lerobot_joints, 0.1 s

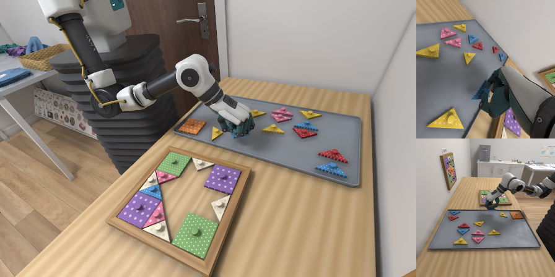R joints 10 15 105 7 -76 13, 492 -319 49, 0 0 -100, 99 -16 0, 4, tips 17 33 106, 18 59 108, 6 44 70, -10 41 62, -22 39 56. Torso joints 335. Base. Camera 509 -783 440, -17 74 -65, 98 13 -11
{"j1.pos": 9.9, "j2.pos": 14.8, "j3.pos": 105.0, "j4.pos": 7.4, "j5.pos": -75.6, "j6.pos": 12.8, "grip.pos": 4, "thumb_x.pos": 17.2, "thumb_y.pos": 32.6, "thumb_z.pos": 105.7, "index_x.pos": 18.3, "index_y.pos": 58.7, "index_z.pos": 107.6, "middle_x.pos": 6.5, "middle_y.pos": 43.9, "middle_z.pos": 69.8, "ring_x.pos": -9.9, "ring_y.pos": 40.5, "ring_z.pos": 62.1, "little_x.pos": -21.7, "little_y.pos": 39.4, "little_z.pos": 56.4, "t1.pos": 334.7, "forward.pos": 0.0, "left.pos": 0.0, "turn_left.pos": 0.0}

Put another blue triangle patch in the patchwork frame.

{"j1.pos": 7.8, "j2.pos": 26.0, "j3.pos": 107.8, "j4.pos": 17.9, "j5.pos": -75.4, "j6.pos": 15.4, "grip.pos": 2, "thumb_x.pos": 17.2, "thumb_y.pos": 33.2, "thumb_z.pos": 105.1, "index_x.pos": 18.3, "index_y.pos": 57.2, "index_z.pos": 106.9, "middle_x.pos": 6.4, "middle_y.pos": 43.9, "middle_z.pos": 69.6, "ring_x.pos": -9.9, "ring_y.pos": 40.6, "ring_z.pos": 62.5, "little_x.pos": -21.4, "little_y.pos": 39.3, "little_z.pos": 56.3, "t1.pos": 334.7, "forward.pos": 0.0, "left.pos": 0.0, "turn_left.pos": 0.0}
